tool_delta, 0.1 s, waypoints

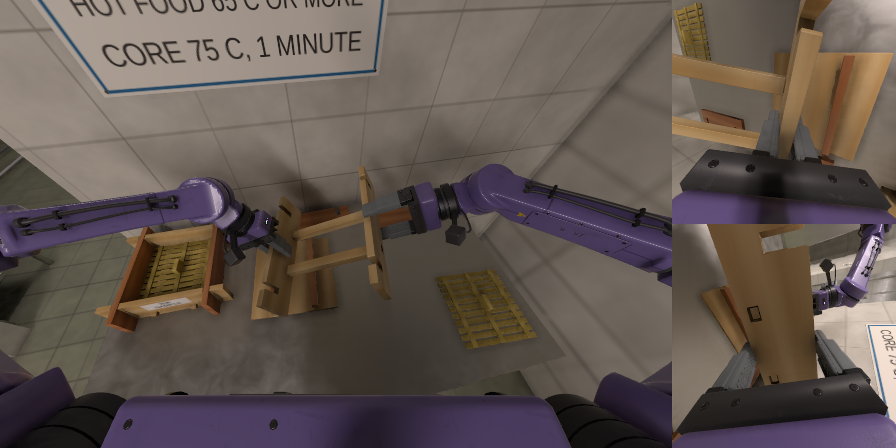R 84 370 295, -90 44 -1, -44 -90 1, 79. L -130 472 287, 49 87 0, -87 49 0, 18. Base. Head 0 52. Camera 1494, 0 78 62, 100 0 0

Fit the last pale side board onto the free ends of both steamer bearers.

R502501515501500499490 L500500498500500500482 B500500500 E499499
